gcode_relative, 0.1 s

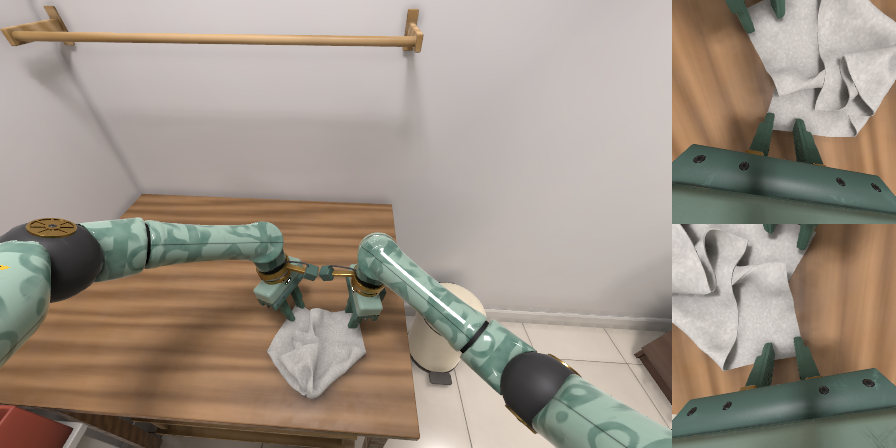R 486 -37 47, -4 20 -98, 99 15 -1, 28. L 502 96 50, -13 -22 -97, -87 50 0, 28. Base. Head 0 43. Camera 153 0 648, 73 0 -68, 0 -100 0

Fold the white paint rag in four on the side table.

T1 G91 G1 X0.4 Y0.1 Z-1.5
T2 G91 G1 X0.5 Y0.1 Z-1.5
